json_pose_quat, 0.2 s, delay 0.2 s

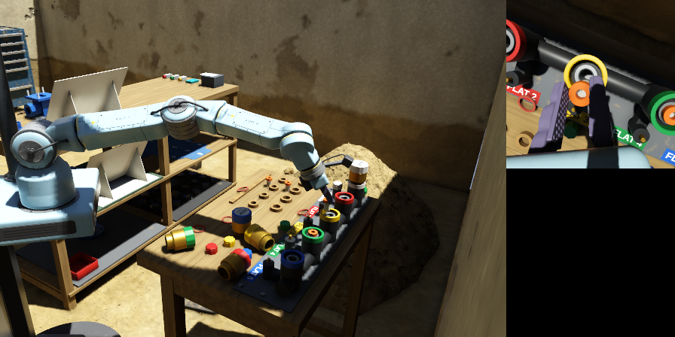R 816 -296 143, 52 -12 -85, -21 -98 1, 22. Base. Camera 341 -1201 674, 25 88 -41, 97 -26 3
{"arm": {"position": [0.816, -0.296, 0.143], "rotation": [0.034, 0.955, -0.102, 0.275], "gripper": 0.022}, "base": [0.000, 0.000, 0.000]}

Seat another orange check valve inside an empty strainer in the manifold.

{"arm": {"position": [0.827, -0.298, 0.128], "rotation": [0.035, 0.956, -0.102, 0.274], "gripper": 0.012}}
